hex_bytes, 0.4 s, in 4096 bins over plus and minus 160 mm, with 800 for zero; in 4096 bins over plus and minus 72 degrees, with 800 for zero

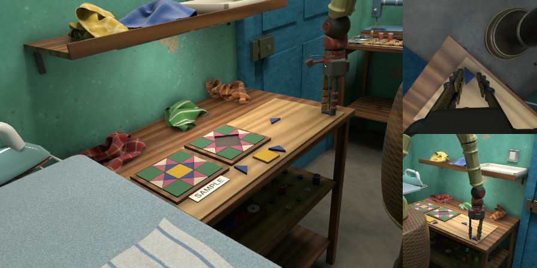R 412 479 1143, 0 100 0, -1 0 -100, 35. Camera 1273, -4 43 90, 100 9 0

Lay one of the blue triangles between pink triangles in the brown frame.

7FF8007FB7FF80280FD48
